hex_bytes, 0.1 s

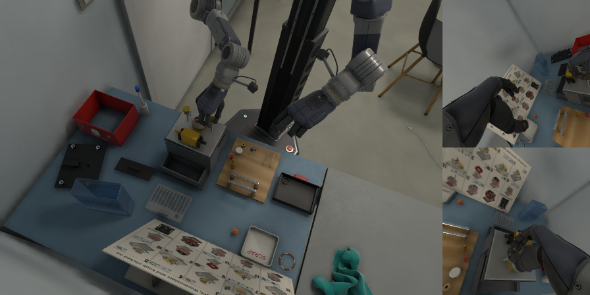R -2 841 568, 0 100 -2, -69 -1 -73, 6, tips 28 44 119, 24 65 125, 6 65 125, -10 40 62, -21 39 56. L 198 655 415, -23 97 -12, 85 26 45, 64, tips 15 -7 125, 24 -86 126, 7 -86 126, -10 -41 66, -21 -39 59. Base. Camera 1068, 3 88 48, 100 -4 0

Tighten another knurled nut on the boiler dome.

7FB7EE7FC80E7F07EB9917DE7BC8018008008007F77EF8058008008008008008008068017FD800800800544800800800800800800800800800800800800800800800800800800
